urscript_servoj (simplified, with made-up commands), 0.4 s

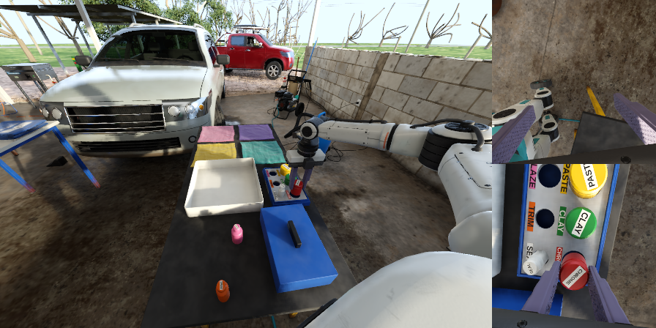R joints 89 67 -102 81 92 -77 36, 478 -470 81, 0 0 -100, -39 -92 0, 43. L joints 113 72 -77 121 116 -115 -35, 320 320 338, 0 0 -100, 100 0 0, 128. Torso joints 388. Base. Head -29 37. Camera 146 -42 571, 70 -38 -61, -48 -88 0
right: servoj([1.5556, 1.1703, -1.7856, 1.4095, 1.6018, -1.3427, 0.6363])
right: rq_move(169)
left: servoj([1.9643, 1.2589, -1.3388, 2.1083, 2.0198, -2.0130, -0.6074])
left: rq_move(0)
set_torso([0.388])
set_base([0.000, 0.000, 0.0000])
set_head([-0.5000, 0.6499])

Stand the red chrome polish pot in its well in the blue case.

right: servoj([1.5461, 1.1679, -1.7852, 1.4067, 1.6005, -1.3338, 0.6363])
right: rq_move(183)
set_head([-0.4991, 0.6521])
